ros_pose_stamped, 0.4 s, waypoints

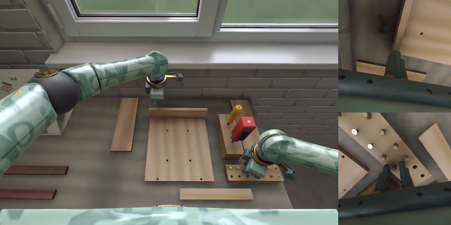R 291 -300 44, -1 0 -100, -86 50 0, 20. L 543 44 130, 1 0 -100, -100 0 -1, 0. Base. Head 0 55. Camera 119 0 663, 57 0 -82, 0 -100 0
right_pose: {position: {x: 0.2905, y: -0.3004, z: 0.0439}, orientation: {x: 0.499, y: -0.867, z: 0.001, w: 0.004}}
right_gripper: {position: 0.0200}
left_pose: {position: {x: 0.5427, y: 0.0442, z: 0.1298}, orientation: {x: -0.708, y: 0.706, z: -0.005, w: 0.003}}
left_gripper: {position: 0.0000}
base: {forward: 0.0000, left: 0.0000, turn_left: 0.000}
head: {pan: 0.000, tilt: 0.960}

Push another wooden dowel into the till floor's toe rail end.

right_pose: {position: {x: 0.2907, y: -0.3003, z: 0.0441}, orientation: {x: 0.499, y: -0.867, z: -0.001, w: -0.003}}
right_gripper: {position: 0.0000}
left_pose: {position: {x: 0.5423, y: 0.0444, z: 0.1299}, orientation: {x: -0.704, y: 0.710, z: -0.005, w: 0.000}}
base: {forward: 0.0000, left: -0.0004, turn_left: 0.000}
head: {pan: -0.002, tilt: 0.960}
